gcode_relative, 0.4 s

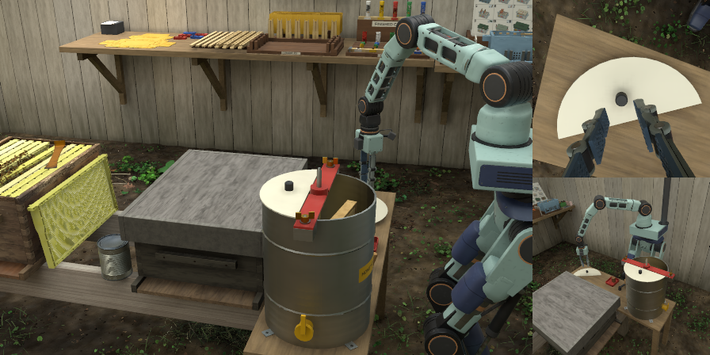R 409 -415 108, 0 1 -100, -57 82 1, 38. Base. Camera 232 1605 1000, 24 -88 -40, -97 -25 -2

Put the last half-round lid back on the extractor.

G91 G1 X1.5 Y0.8 Z-52.4
